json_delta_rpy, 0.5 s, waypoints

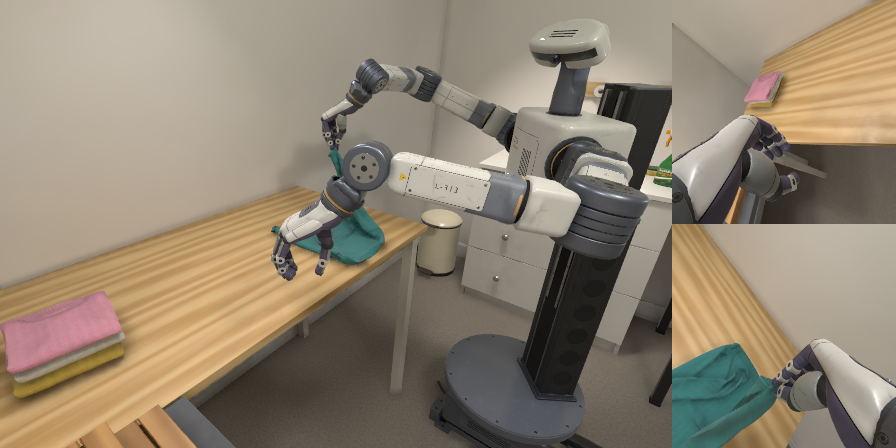R 643 -98 1053, 1 0 -100, 97 -22 1, 0, tips 13 40 124, 22 50 126, 3 49 126, -12 47 121, -27 49 109. L 650 455 962, 0 1 -100, -100 3 0, 32, tips 15 -23 124, 21 -70 125, 4 -70 125, -12 -71 122, -28 -73 109. Base. Camera 557 1024 1315, 6 -90 -42, -100 -7 1

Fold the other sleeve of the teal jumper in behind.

{"right": {"position": {"x": 39.1, "y": 53.3, "z": -9.9}, "rotation": {"roll": -0.8, "pitch": -4.6, "yaw": 7.0}, "grip": 0.01, "thumb": {"thumb_x": 6.5, "thumb_y": 35.6, "thumb_z": -19.1}, "index": {"index_x": -4.0, "index_y": -21.3, "index_z": -10.1}, "middle": {"middle_x": 1.5, "middle_y": -10.5, "middle_z": -6.0}, "ring": {"ring_x": 0.0, "ring_y": -0.1, "ring_z": 0.0}, "little": {"little_x": 0.1, "little_y": 0.0, "little_z": 0.0}}, "left": {"position": {"x": 0.2, "y": 0.1, "z": -0.2}, "thumb": {"thumb_x": 0.1, "thumb_y": 0.2, "thumb_z": 0.0}, "index": {"index_x": 0.0, "index_y": 0.1, "index_z": 0.0}, "middle": {"middle_x": 0.0, "middle_y": -0.1, "middle_z": 0.0}, "ring": {"ring_x": 0.0, "ring_y": -0.5, "ring_z": -0.1}, "little": {"little_x": 0.1, "little_y": 0.1, "little_z": 0.0}}}
